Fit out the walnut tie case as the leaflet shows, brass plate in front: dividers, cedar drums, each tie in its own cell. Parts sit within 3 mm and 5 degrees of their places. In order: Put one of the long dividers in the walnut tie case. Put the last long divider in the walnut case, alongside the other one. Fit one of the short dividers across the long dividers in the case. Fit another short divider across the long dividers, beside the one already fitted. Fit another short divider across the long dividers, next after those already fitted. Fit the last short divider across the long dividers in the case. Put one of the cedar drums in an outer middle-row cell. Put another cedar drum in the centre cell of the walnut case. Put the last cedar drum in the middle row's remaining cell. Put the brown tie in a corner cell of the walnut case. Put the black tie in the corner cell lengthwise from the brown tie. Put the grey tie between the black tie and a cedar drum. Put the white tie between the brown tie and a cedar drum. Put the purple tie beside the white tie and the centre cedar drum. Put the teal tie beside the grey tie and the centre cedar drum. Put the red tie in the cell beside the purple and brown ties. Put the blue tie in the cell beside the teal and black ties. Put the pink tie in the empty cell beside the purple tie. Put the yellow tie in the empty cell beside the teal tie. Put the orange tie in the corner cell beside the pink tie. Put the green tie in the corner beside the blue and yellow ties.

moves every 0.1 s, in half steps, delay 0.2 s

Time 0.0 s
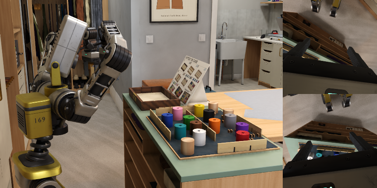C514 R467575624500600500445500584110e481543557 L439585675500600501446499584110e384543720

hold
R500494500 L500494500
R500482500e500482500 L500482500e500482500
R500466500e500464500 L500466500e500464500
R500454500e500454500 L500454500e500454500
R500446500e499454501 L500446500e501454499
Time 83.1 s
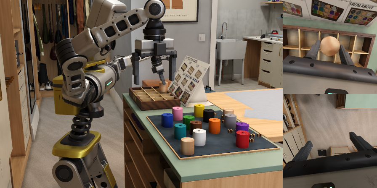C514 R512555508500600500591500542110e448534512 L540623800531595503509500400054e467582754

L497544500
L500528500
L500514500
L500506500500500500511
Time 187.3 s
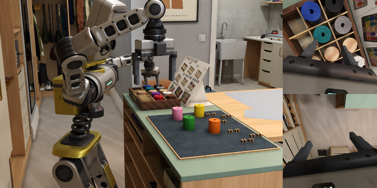C514 R512555508500600500591500542110e448533513 L522625800515594531591500458070e449582753

L531502392489500504500e517500502
L530502390489500504500e521500503
L529502392489500504500e529496504
L530502393489500506500e537498503
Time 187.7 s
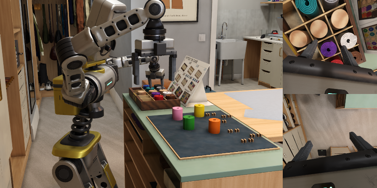C514 R512555508500600500591500542110e448533513 L529625777512596525591500459070e452582753

L530502393489500506500e543500503
L530502393489500504500
L529502395489500504500
L529500395490500505500
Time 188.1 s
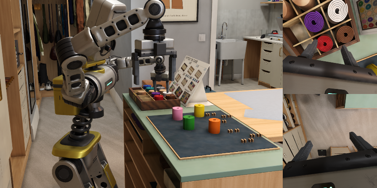C514 R512555508500600500591500542110e448533513 L535625755508598518591500459070e461582754

L529500395490502505500
L529500395490502505500
L529500395490500505500
L529500395490500505500
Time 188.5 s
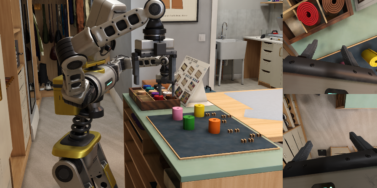C514 R512555508500600500591500542110e448533513 L541625732505599511591500458070e474580753

L529500395489500504500
L529500395489500504500e572492473
L526502401492500503500e572490467
L522504421493500502500e554492473
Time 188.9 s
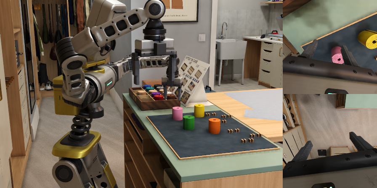C514 R512555508500600500591500542110e448533513 L547625709502600504591500458070e490579748

L515508447
L510504474497500500500
hold
hold
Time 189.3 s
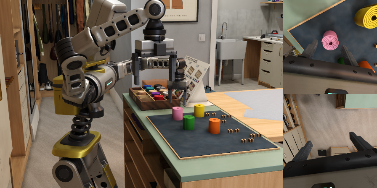C514 R512555508500600500591500542110e448533513 L551626694500600501591500458070e499578744

hold
L496520502
L495540503500500500497
L495546503
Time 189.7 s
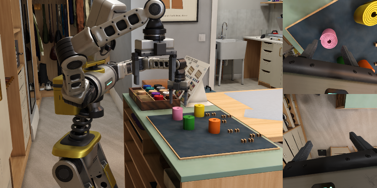C514 R512555508500600500591500542110e448533513 L551628694500600500591500458070e499579744

L499538501500500500497
L500522500
L500508500500500500497
hold
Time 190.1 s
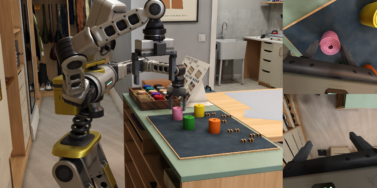C514 R512555508500600500591500542110e448533513 L551635694500600500591500458063e498581744

L500500500500500500497
hold
L500500500500500500497
hold
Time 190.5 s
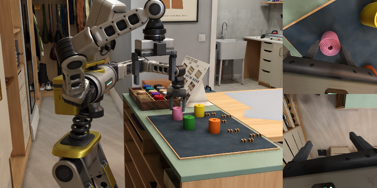C514 R512555508500600500591500542110e448533513 L551636694500600500591500458058e498581744

hold
L500500500500500500497
L500496500
L500474500
L500448503499500499497
L492424515
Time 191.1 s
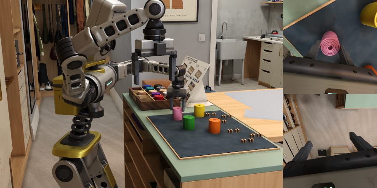C514 R512555508500600500591500542110e448533513 L551635695500600500591500458053e498580744

L481416534
L467434559500502500497
L455464581
L449486591
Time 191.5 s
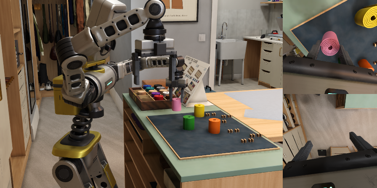C514 R512555508500600500591500542110e448533513 L548619700501600500591499458051e492578747

L448496595
L448500595501500501497
L448500595
L446500594e420516506
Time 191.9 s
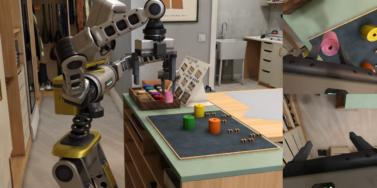C514 R512555508500600500591500542110e448533513 L537616719501600499591499458049e473580753

L446500594e425520500
L448502595500498500500e426504499
Re499496499 L448502595e427480495
Re501500501 L446500594e430464492
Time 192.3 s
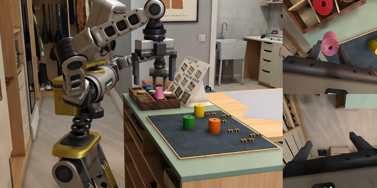C514 R512555508500600500591500542110e448533513 L526616739500600500591500458048e456583754

L449498594e438462488
L451498595e454470489
L452500591e465486491
L461502572
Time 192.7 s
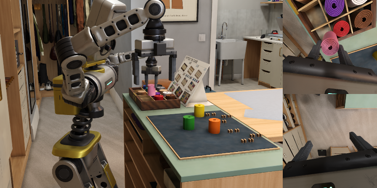C514 R512555508500600500591500542110e448533513 L515617760500600499591500458048e443576752

L470506549
L486504525
hold
L500500500
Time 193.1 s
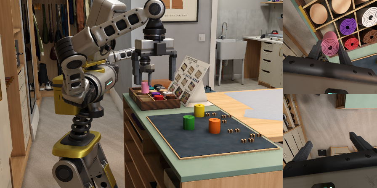C514 R512555508500600500591500542110e447533513 L507617773500600499591500458048e439575751

hold
L500504500
L500524503
L502546504
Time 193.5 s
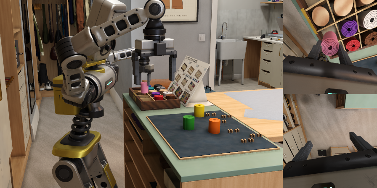C514 R512555508500600500591500542110e447533513 L507617774500600500591500458048e439575751

L500562503
L500566500e497514500
L500556500
L501538499
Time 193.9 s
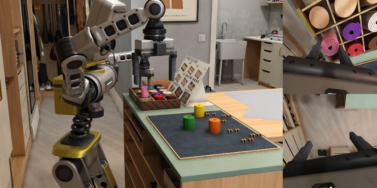C514 R512555508500600500591500542110e447533513 L507628774500600500591500458048e439576750

L500520500
L500508500500500500519
L500502500
hold
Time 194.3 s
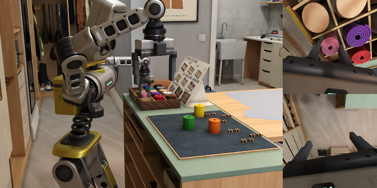C514 R512555508500600500591500542110e447533513 L507635774500600500591500458048e439577751

hold
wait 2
L500474500
L507450495500500500503
L532450472
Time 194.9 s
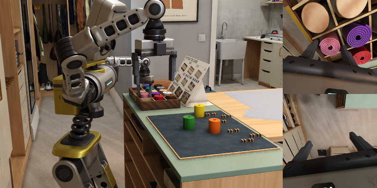C514 R512555508500600500591500542110e447533513 L507635774500600500591500458067e439577750

L562468445
L579486431e562506515
L583496427e569510513
L585500425e579512511
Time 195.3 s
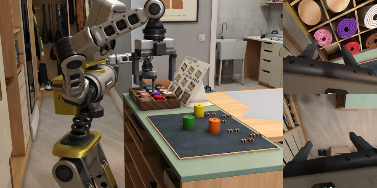C514 R512555508500600500591500542110e447533513 L516626767500600500591500458070e447576753

L586500424
L586498424
L585500425
L583500427
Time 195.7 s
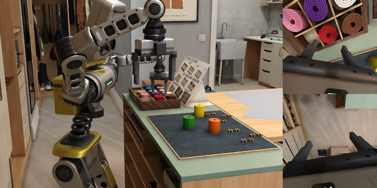C514 R512555508500600500591500542110e447533513 L534625750500600500591500458070e465578754

L586502427
L586500427
L585500425
L585500425
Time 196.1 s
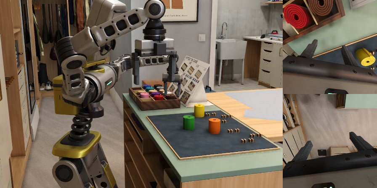C514 R512555508500600500591500542110e447533513 L552626735500600500591500458070e485580750

L585500425
L583500427
L581500430
L566504443
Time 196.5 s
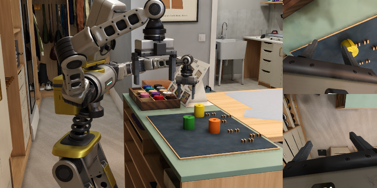C514 R512555508500600500591500542110e447533513 L570625719499600499591500458070e505583740

L546506460e542492462
L523504480e520494480
hold
hold
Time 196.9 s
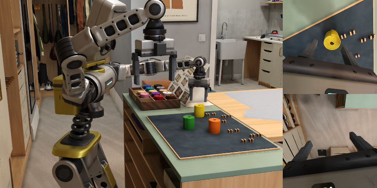C514 R512555508500600500591500542110e447533513 L583626708500600500591500458070e515582731

hold
L499520501
L499540501500502500497
L499546501
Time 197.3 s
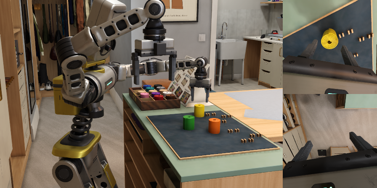C514 R512555508500600500591500542110e448533513 L583626707500600500591500458070e515583731

L497538500500500500497
L497522500
L500506500501500499497
hold
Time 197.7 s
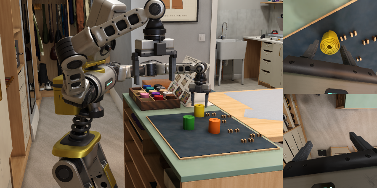C514 R512555508500600500591500542110e448533513 L582635708500600500591500458064e514586732

L500500500500500500497
hold
L500500500500500500497
hold
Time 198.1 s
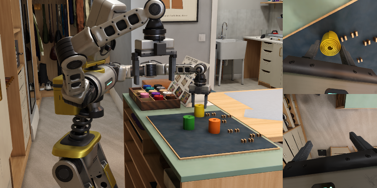C514 R512555508500600500591500542110e448533513 L583635708500600500591500458058e514586732

hold
L500472500500500500497
L499444504
L488420516
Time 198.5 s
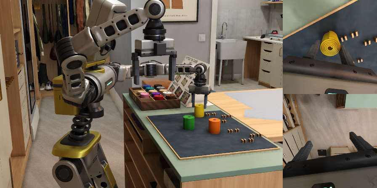C514 R512555508500600500591500542110e448533513 L582635708500600500591500458055e514585732

L472414534500500500497
L453436557
L435466576499500501497
L429488587
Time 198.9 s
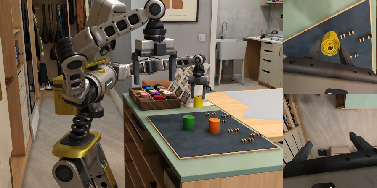C514 R512555508500600500591500542110e448533513 L579619713501600500591499458052e510580736

L428498588
L427500585
L428500588500500500497
L428500588
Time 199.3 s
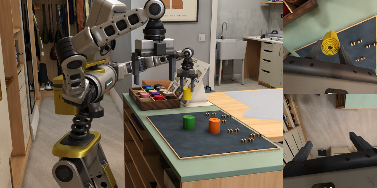C514 R512555508500600500591500542110e448533513 L564616731500600500591500458050e493580747

L428500588
L429500587
L429500587
L428500588
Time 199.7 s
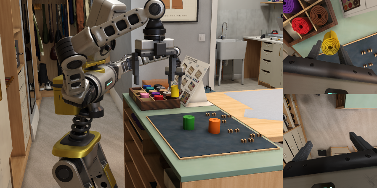C514 R512555508500600500591500542110e448533513 L548616750500600499591499458048e476579753

L428500588e440502508
L428500588e446504503
L429500587e452502500
L428500588e460498500
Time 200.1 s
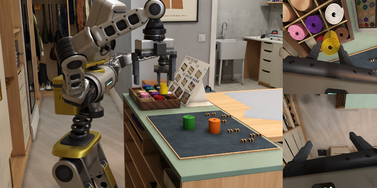C514 R512555508500600500591500542110e448533513 L533616768500600499591499458048e462579754

L428500588e464498498
L429500587e473498497
L429500587e483498498
L429500587501498501500
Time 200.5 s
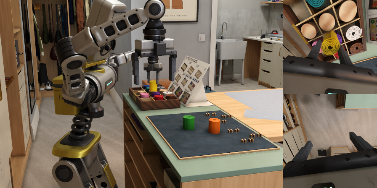C514 R512555508500600500591500542110e447533513 L517616787500600499591499458048e455578754

L432502584
L446504567
L462504546
L482502524
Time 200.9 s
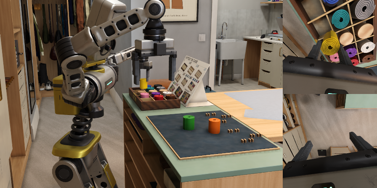C514 R512555508500600500591500542110e447533513 L502617805500600499591500459048e455577754

hold
hold
hold
L500524500
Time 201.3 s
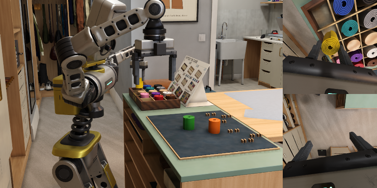C514 R512555508500600500591500542110e447533513 L499617810500600499591500458048e456577754

L501548501
L501564501
L501566501
L500554500e494516500
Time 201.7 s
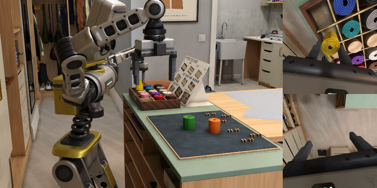C514 R512555508500600500591500542110e447533513 L499624810499600500591500458048e454578754

L500536500e494514500
L500520500
L500508500500500500518
hold
